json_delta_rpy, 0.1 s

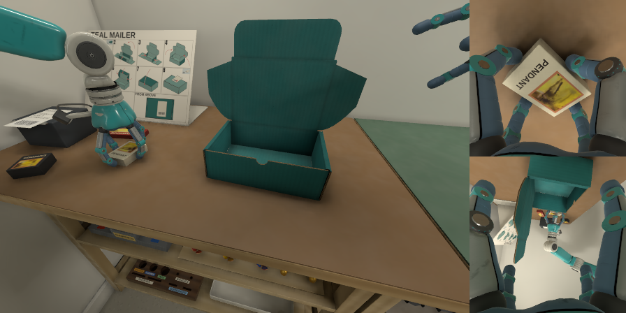R 507 -219 219, 7 77 -64, -78 44 44, 126, tips 0 -73 123, 73 0 123, 0 73 123, -73 0 123. L 474 362 13, -1 1 -100, 11 99 1, 53, tips 0 34 123, 44 0 123, 0 -32 123, -43 0 123. Base. Head 13 34. Camera 162 19 258, 81 18 -56, 22 -98 0

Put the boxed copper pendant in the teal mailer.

{"left": {"grip": 0.28, "thumb": {"thumb_x": 0.0, "thumb_y": -3.0, "thumb_z": -1.0}, "index": {"index_x": -3.8, "index_y": 0.0, "index_z": -1.0}, "middle": {"middle_x": 0.0, "middle_y": 3.6, "middle_z": -1.5}, "ring": {"ring_x": 4.2, "ring_y": 0.0, "ring_z": -1.0}}}
